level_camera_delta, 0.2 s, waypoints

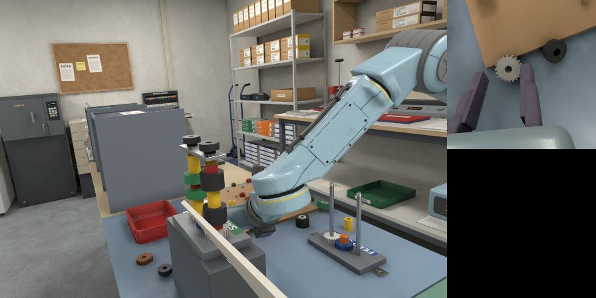R 32 306 594, -25 68 69, 96 6 29, 39. Camera 344, -2 22 98, 100 8 0

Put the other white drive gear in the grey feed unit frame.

R496514507500500500500
